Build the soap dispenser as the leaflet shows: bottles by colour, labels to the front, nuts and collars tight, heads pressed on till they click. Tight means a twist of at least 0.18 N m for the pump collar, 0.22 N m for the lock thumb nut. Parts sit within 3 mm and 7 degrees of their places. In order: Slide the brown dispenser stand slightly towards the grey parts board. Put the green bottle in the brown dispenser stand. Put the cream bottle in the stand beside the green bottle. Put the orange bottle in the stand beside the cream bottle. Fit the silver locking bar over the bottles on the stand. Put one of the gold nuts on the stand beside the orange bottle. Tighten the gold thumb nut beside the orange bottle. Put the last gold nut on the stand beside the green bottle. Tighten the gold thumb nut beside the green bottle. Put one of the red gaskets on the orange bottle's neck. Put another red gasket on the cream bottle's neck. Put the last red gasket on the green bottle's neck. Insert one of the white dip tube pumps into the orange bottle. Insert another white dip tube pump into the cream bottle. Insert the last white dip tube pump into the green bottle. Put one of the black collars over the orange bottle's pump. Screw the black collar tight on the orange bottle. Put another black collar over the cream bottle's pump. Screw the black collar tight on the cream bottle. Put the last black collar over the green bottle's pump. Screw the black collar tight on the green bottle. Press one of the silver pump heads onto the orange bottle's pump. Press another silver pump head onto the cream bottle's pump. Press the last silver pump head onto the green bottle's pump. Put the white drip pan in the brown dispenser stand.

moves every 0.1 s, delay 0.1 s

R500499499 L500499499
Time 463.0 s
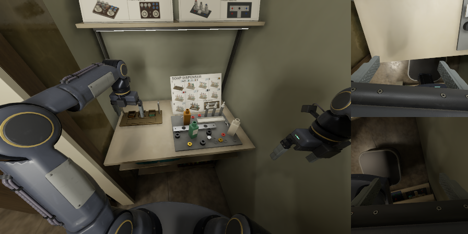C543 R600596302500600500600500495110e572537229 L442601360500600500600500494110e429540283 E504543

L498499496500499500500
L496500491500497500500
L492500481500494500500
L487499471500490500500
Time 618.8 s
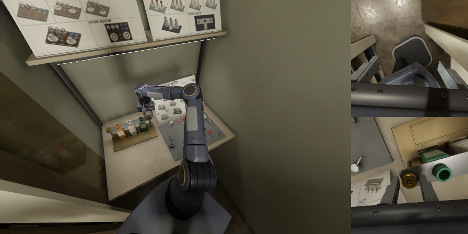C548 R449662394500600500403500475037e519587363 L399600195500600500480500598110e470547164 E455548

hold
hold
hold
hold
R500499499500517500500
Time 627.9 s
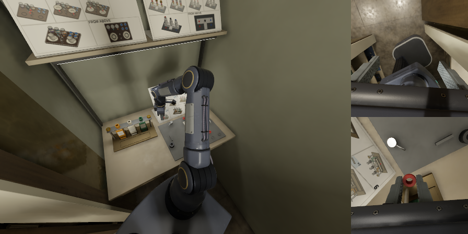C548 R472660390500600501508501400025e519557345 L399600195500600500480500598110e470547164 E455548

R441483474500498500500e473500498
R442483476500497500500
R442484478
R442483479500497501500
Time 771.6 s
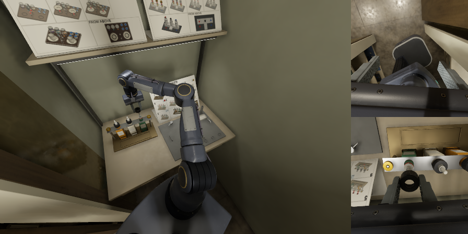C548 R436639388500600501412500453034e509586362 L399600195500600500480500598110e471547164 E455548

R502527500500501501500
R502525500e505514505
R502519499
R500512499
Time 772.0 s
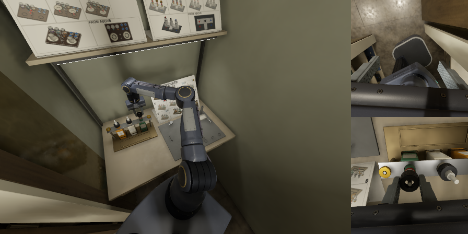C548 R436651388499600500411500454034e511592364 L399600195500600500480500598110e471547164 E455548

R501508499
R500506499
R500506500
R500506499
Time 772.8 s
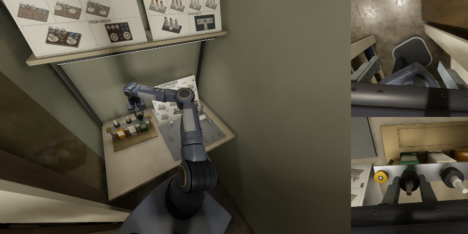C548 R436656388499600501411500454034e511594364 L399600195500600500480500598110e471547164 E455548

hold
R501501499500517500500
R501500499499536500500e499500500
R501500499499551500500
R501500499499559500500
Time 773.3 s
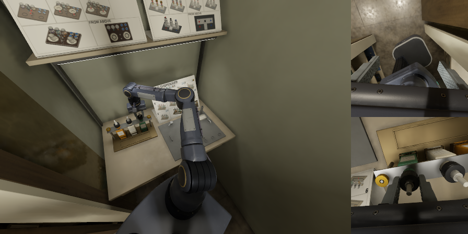C548 R436656388500600500401500484034e511593364 L399600195500600500480500598110e470547164 E455548

R501500499499563500500e498493498
R501500499499563500500
R501500499500562500500e498493498
R501500499500564499500
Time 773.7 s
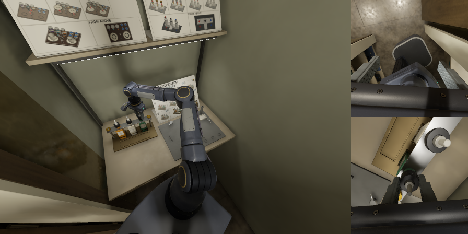C548 R436656388499600500424500565034e510590363 L399600195500600500480500598110e470547164 E455548

R501500499500563499500e498494498
R501500499500564500500
R501500499500563500500
R501500500499564500500e496491496
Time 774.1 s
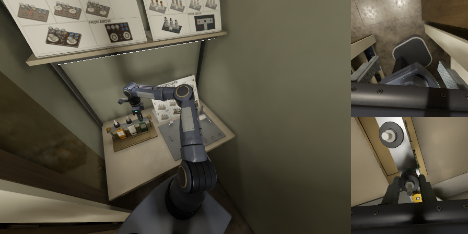C548 R436656388499600500504500600034e509586362 L399600195500600500480500598110e470547164 E455548

R501500500499562500500
R501500500500563500500e497494497
R501500500500563499500
R501500500499563500500
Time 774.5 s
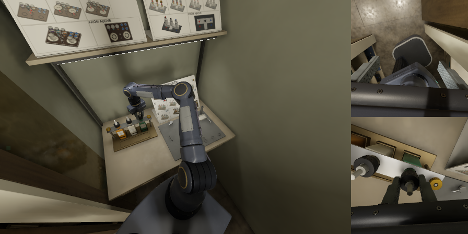C548 R436656388499600500573500568034e509583361 L399600195500600500480500598110e470547164 E455548

R501500500500563500500e496491496
R501500500500564500500
R501500500500563500500e496492496
R502500500500564500500
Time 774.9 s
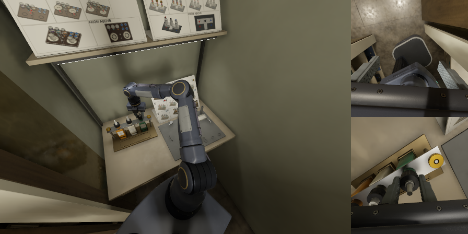C548 R436656388499600500597500475034e506579358 L399600195500600500480500598110e470547164 E455548

R502500500500563499500e495492495
R502500500500563499500
R502500500500563499500
R502500500500562499500e494492495
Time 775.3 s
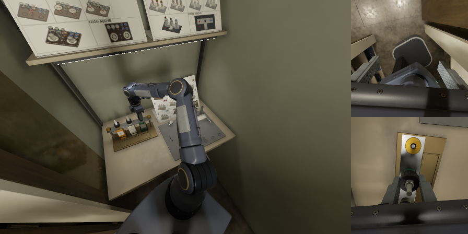C548 R436656388499600500551500414034e505576356 L399600195500600500480500598110e471547164 E455548

R502500500500556499500
R502500499500546499515
R502500499500527500509
R502500499500511500500
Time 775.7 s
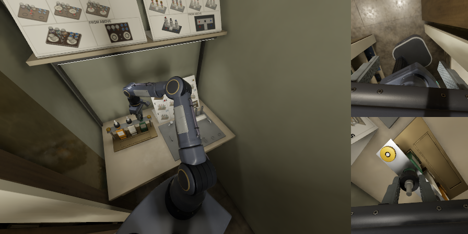C548 R436657388500600500475500403034e502573354 L399600195500600500480500598110e471547164 E455548

hold
hold
hold
hold
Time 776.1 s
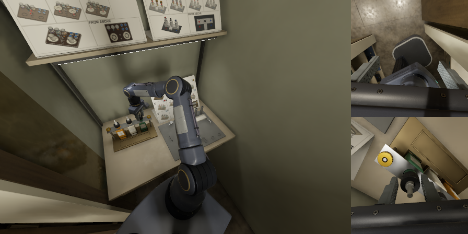C548 R436657388500600500466500406043e502572354 L399600195500600500480500598110e471547164 E455548

hold
R501499500500483500500
R501499500500466500500e504508505
R501500499500451500500
R501500499500445500500
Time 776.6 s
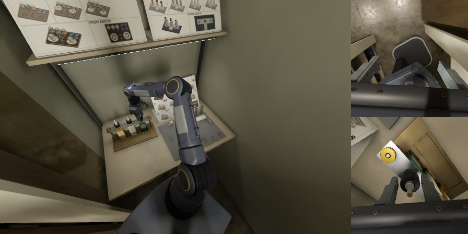C548 R436656388500600500496500400043e503574355 L399600195500600500480500598110e471547164 E455548

R500499499500440501500e506509506
R500499499500440501500
R501499500500439500500
R501499499500439500500e505510506
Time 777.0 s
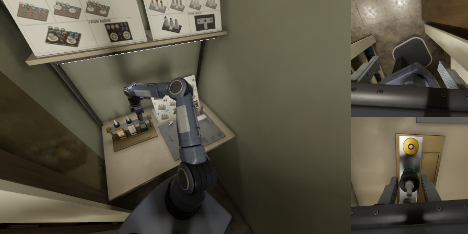C548 R436656388499600500571500430043e505577357 L399600195500600500480500598110e470547164 E455548

R501499499500440500500
R501500499500439500500e505511506
R500499500500439501500
R501499500500441501500
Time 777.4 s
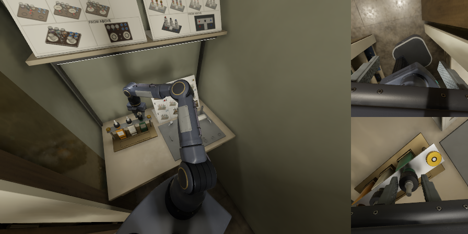C548 R436657388500600500600500497043e507581359 L399600195500600500480500598110e470547164 E455548

R501499499500440500500e504510504
R501500499501440500500
R500500499500440500500
R500498499500439501500e503509504
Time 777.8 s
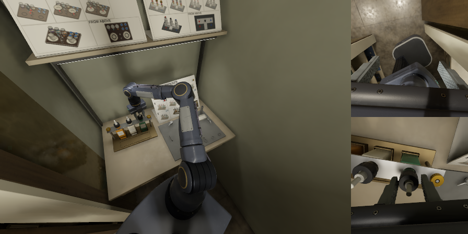C548 R436657388500600500569500572043e509584361 L399600195500600500480500598110e471547164 E455548

R501499499500440500500
R501500500501441500500
R500499499501440501500e501509504
R500498499500440501500
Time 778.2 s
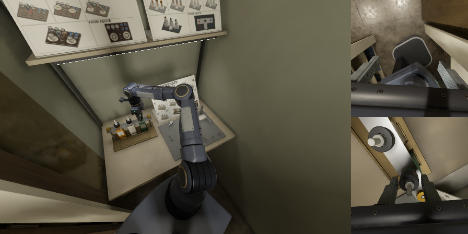C548 R436657388500600500490500600043e509587362 L399600195500600500480500598110e470547164 E455548

R501499499500441500500
R501500500500440500500e501510503
R501499499500440500500
R501499500500441501500
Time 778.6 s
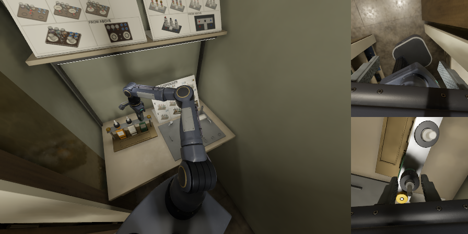C548 R436656388500600500419500559043e510591363 L399600195500600500480500598110e471547164 E455548

R500499499501446501500e501506502
R501500499501456500460
R501499499500474500460
R500499499500489500460
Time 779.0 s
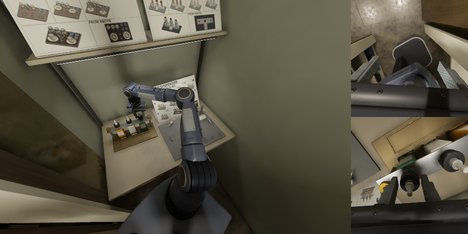C548 R436656388500600500401500489043e511594364 L399600195500600500480500598110e471547164 E455548

R500499499500498500461
hold
hold
hold
hold
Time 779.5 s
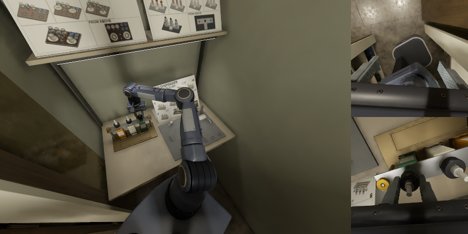C548 R436656388500600500402500479034e511594364 L399600195500600500480500598110e471547164 E455548

R501499500500517500500
R501499500500535500500e500497499
R501499500500550500500
R501500500500557500500e498495499
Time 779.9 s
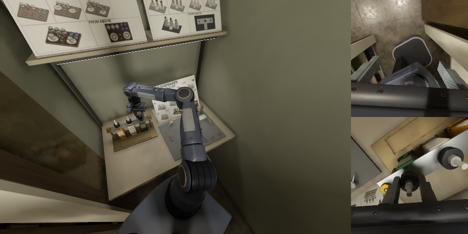C548 R436656388500600500400500510034e511593364 L399600195500600500480500598110e471547164 E455548

R501500500500562499500
R501500500500561499500e498494498
R501500500500562499500
R502500499500563499500e498492497
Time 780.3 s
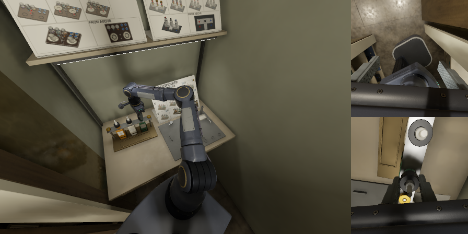C548 R436657388499600500442500582034e510590363 L399600195500600500480500598110e470547164 E455548

R502500499500563499500
R502500499500562499500e498493497
R501500499500562499500
R501500499499562499500
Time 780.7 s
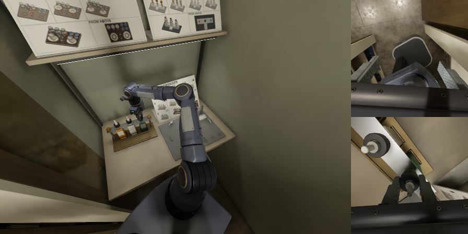C548 R436656388499600500527500596034e510587362 L399600195500600500480500598110e471547164 E455548

R501500499499562500500e496493497
R502500499500562500500
R501500500500563500500
R501500500499562500500e496493497
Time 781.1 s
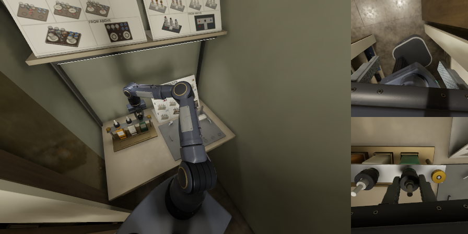C548 R436656388500600500595500532034e508582360 L399600195500600500480500598110e470547164 E455548

R501500500499563500500
R501500499500562500500
R501500499500562500500e496491495
R501500500500563500500
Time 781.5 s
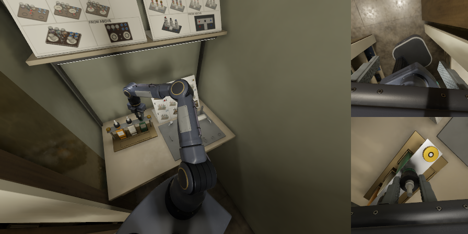C548 R436657388500600500590500457034e506579358 L399600195500600500480500598110e470547164 E455548

R501500500500563500500e495493496
R501500500500561500500
R502500499500554500500
R502500499500545500515
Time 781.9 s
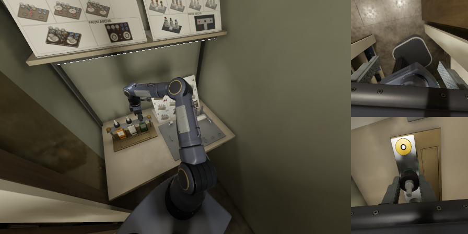C548 R436657388499600500517500402034e504575356 L399600195500600500480500598110e471547164 E455548

R501500500500527500510e498498498
R501500500500510500500
hold
R501498498500500500500
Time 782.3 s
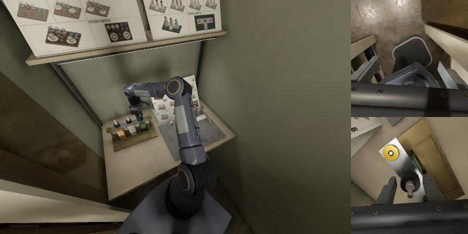C548 R436657388499600500493500400044e503574355 L399600195500600500480500598110e470547164 E455548

hold
R500499499
hold
hold
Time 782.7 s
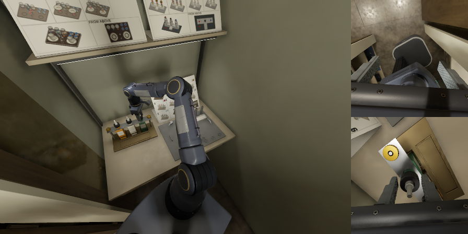C548 R436657388499600500493500400044e503574355 L399600195500600500480500598110e471547164 E455548

R501499499
hold
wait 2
R501499499500483500500
R501499499500465500500
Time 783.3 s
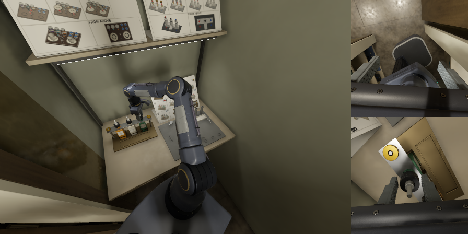C548 R436657388499600500493500400044e503574355 L399600195500600500480500598110e471547164 E455548

R501500499500450500500e505509506
R500500500500443500500
R501499500500439500500
R500499499500439500500e505510506
